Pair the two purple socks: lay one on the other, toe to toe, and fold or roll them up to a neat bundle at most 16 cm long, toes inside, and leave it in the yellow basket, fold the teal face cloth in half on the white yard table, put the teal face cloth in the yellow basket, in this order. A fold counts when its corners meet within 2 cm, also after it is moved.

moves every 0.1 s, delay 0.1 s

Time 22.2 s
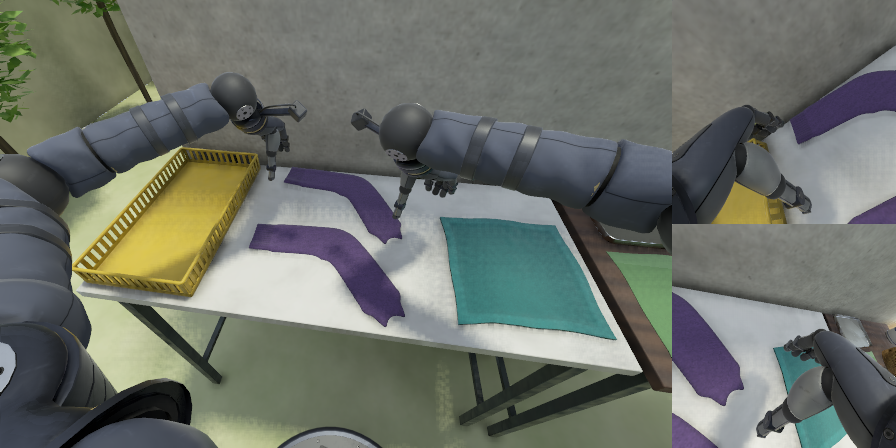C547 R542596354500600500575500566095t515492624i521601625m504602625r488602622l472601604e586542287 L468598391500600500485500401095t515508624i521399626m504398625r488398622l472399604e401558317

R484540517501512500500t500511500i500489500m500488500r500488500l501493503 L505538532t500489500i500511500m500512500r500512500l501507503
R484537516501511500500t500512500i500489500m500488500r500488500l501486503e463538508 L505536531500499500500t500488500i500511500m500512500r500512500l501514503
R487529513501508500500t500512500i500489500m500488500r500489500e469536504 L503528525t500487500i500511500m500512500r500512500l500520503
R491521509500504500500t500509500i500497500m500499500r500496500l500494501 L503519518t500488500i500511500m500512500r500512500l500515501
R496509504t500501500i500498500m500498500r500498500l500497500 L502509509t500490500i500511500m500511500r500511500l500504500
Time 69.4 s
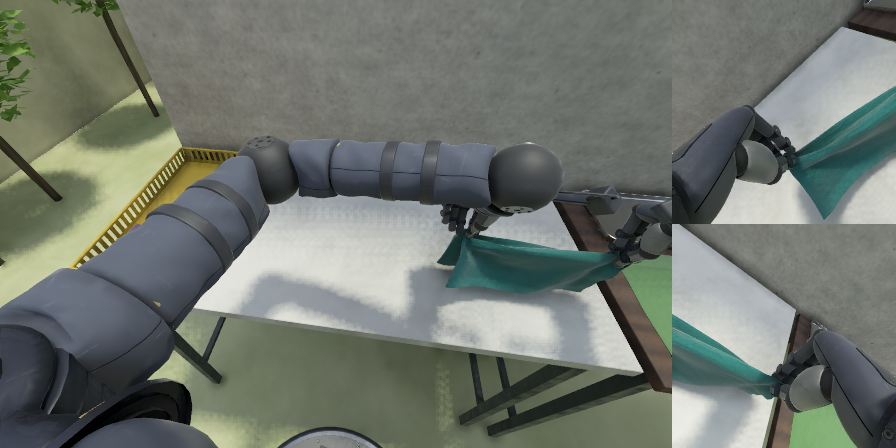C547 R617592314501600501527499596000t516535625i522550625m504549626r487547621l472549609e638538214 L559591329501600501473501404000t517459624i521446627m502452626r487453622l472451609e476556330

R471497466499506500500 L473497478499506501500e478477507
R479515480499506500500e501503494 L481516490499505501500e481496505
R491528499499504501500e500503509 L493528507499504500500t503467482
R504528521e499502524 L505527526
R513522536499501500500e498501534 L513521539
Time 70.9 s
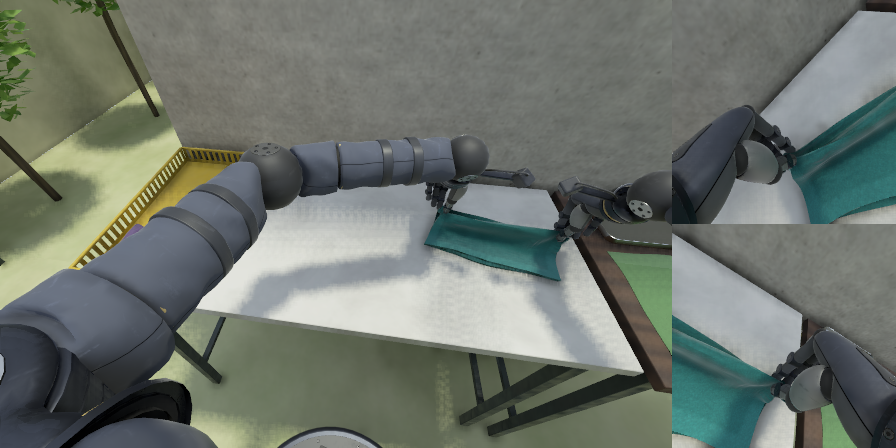C547 R625615349500600500535500594000t516535625i522549625m504549626r487547621l472549609e629543248 L567615369500600499465499406000t517459624i521446627m502452626r487453622l472451609e478561329

R506518515 L505519517
R503513509 L502513510
R502506504 L501507505
R501502501
hold
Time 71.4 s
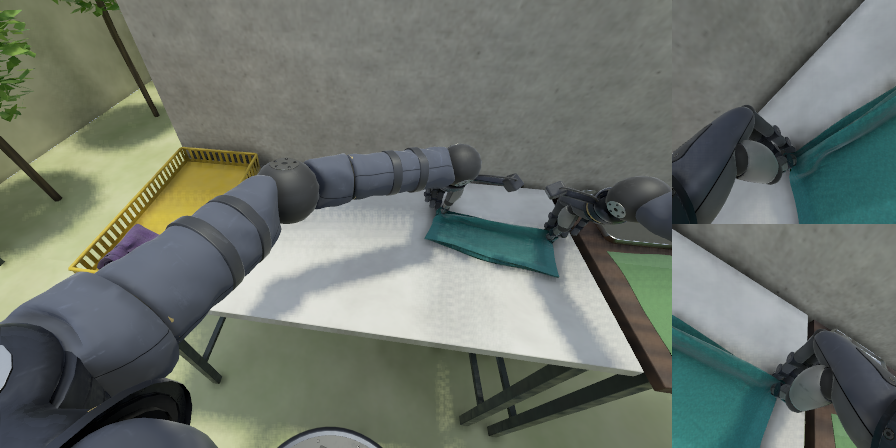C547 R627622355500600500535500594000t516535625i522550625m504549626r487547621l472549609e625549256 L570622375500600500465500406000t517459624i521446627m502452626r487453622l472451609e484565326

hold
Rt504536483i497480490m501490494r500501501l500501500 Lt502470484i498522490m503510494r500499500l500499500
Rt502520492i499497498m500502498r500509501l498508501 Lt500486493i499508496m502499498r500492500l498493501
Rt500496499i500516502m501517500r499520502l498519501 Lt498510500i500489499m502481500r499481502l499478501
Rt499483500i500525501m501525500r500525500l500526500 Lt498522501i500482500m501478500r500477500l500476500
Rt499479501i499520499m501522500r501520500l502519499 Lt497526501i499480498m501481499
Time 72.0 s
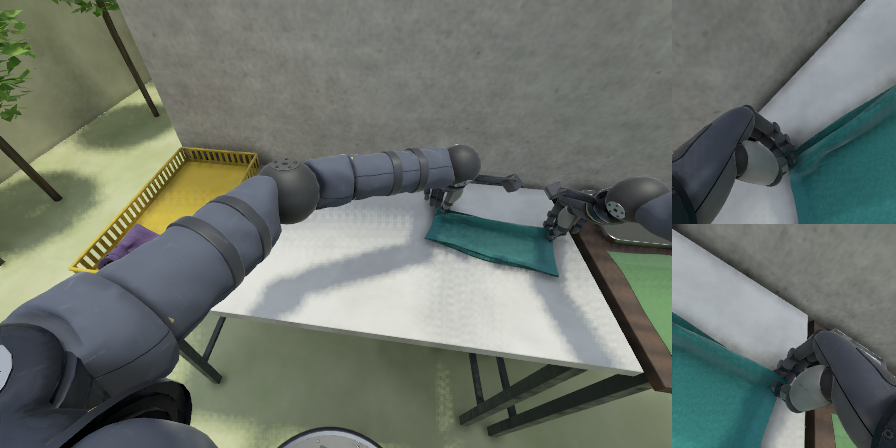C547 R627622355501600500535500594009t516535623i522559627m503559626r487560623l470561611e625549256 L570622375500600500465500406005t517462623i521441626m503442626r487440623l470437611e484566326

Ri499515497m501514499r501511499l502510499 Li500486499m501487499r501492498l501491499
Rt500495500i499505499m501504500l501505499 Li500495500r501494499l501495499
Ri500501500 Lt500501500l501497500
Rm500499500 Lt500498500i500501500m500499500
Rt500501500
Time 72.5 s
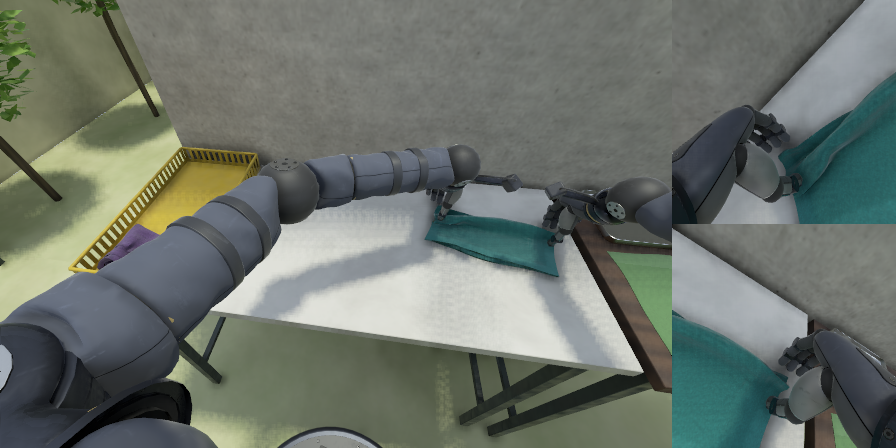C547 R627622355501600500535500594043t515518624i521576626m504576626r488575622l472578609e625549256 L569622375500600500465500406044t515483624i521424626m504424625r488425621l472422609e484566326

R499496500 L500497499
R499488498 L499489498
R497480494500502500500e504486494 L498481495e495487505
R493476486500506500500e507481488 L495475487e488486507
R490479480500508500500e508483484 L494478481e488489507
R490490479500506501500 L493490482
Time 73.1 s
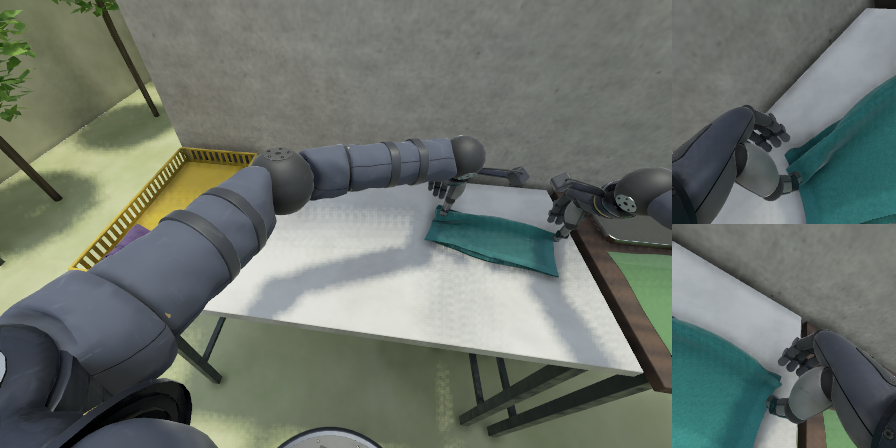C547 R625614351501600500540499591042t515518624i521576626m504575625r488576622l472578609e628543251 L568614371500600500465500406042t515482624i521425625m504424625r488425621l472422609e480561328

R493500485 L495501486
R497503493499501500500 L498503493
hold
hold
hold
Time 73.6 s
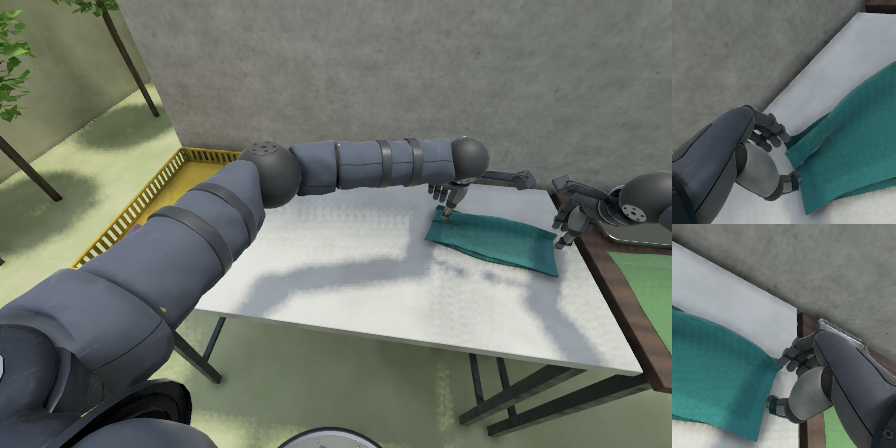C547 R622613346500600500544500590042t515518624i521576626m504575625r488576622l472578609e629542248 L567613366500600500465500406042t515482624i521425625m504424625r488425621l472422609e478561329

hold
L497504491498500501500
L494509482496501501500
L491514477495501502500
L491516477494501502500
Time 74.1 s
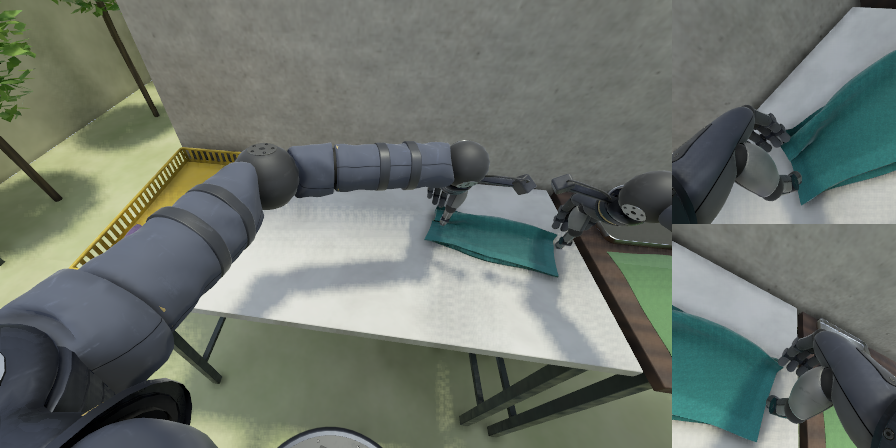C547 R622613346500600500544500590042t515518624i521576626m504575625r488576622l472578609e629542248 L565615363499600497465497407042t515482624i521425625m504424625r488425621l472422609e476562329

L495517487
L500516500
L503509509
L504503512
L504500513
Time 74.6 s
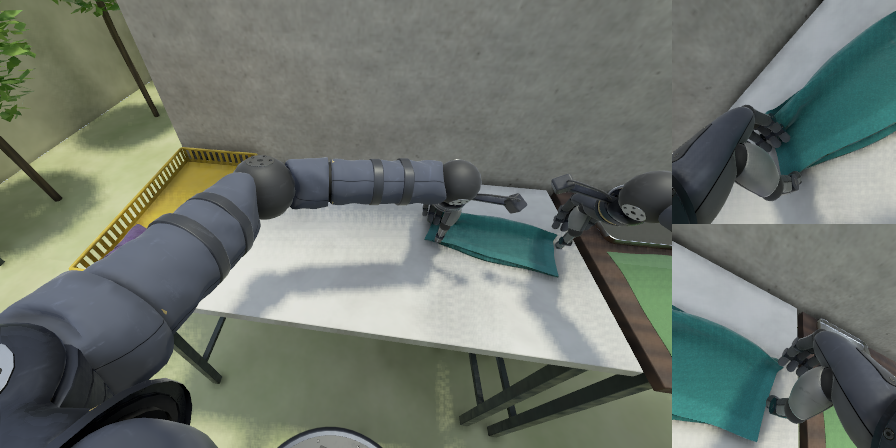C547 R622613346500600500544500590042t515518624i521576626m504575625r488576622l472578609e629542248 L564623358497600492464492407042t515482624i521425625m504424625r488425621l472422609e475567329

L504500512
L504499513
L505498513
L505498512
L503498511
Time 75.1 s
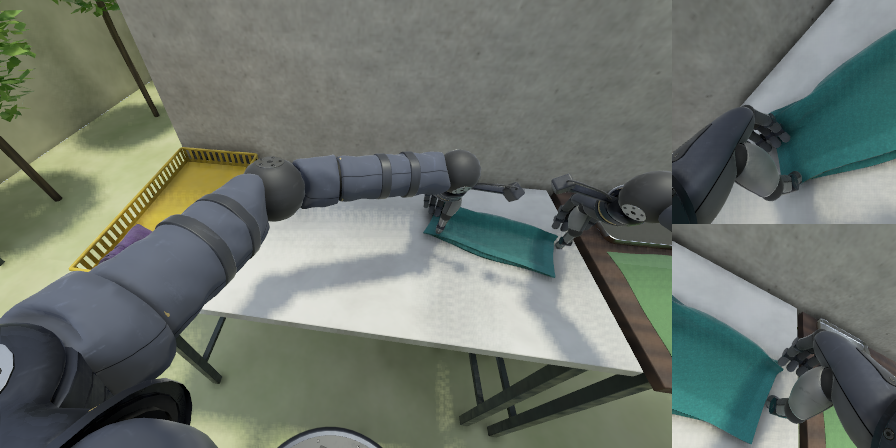C547 R622613346500600500544500590042t515518624i521576626m504575625r488576622l472578609e629542248 L566622365497600492464491407042t515482624i521425625m504424625r488425621l472422609e479566327

L502499507500500500500
Le502496500
hold
L499499500
hold
